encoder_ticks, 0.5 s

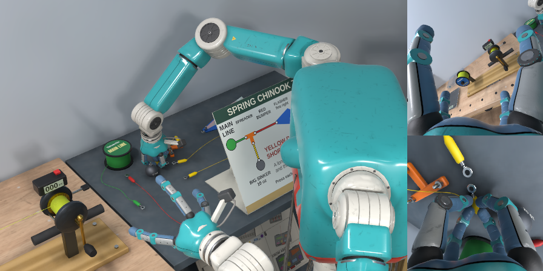R joints 84 50 -117 78 93 -62 11, 495 -385 13, -6 -29 -95, 83 52 -21, 14, tips 0 -13 122, 10 0 122, 0 14 121, -10 0 123. L joints 7 57 33 130 -74 56 -102, 393 323 431, 66 -75 -7, -74 -67 5, 126, tips 0 73 123, 73 0 123, 0 -73 123, -73 0 123. Torso joints 525. Base. Camera 278 1261 1258, 4 -82 -57, -100 -3 -3
3005,2622,722,2940,3111,1344,2174,14,0,-13,122,10,0,122,0,14,121,-10,0,123,2123,2693,2423,3523,1201,2686,892,126,0,73,123,73,0,123,0,-73,123,-73,0,123,525,0,0,2048

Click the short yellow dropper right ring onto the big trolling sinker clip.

3052,2730,695,3140,2967,1445,2585,0,0,-8,120,0,0,116,0,5,117,1,0,117,2124,2693,2422,3523,1200,2685,893,126,0,73,123,73,0,123,0,-73,123,-73,0,123,525,0,0,2048
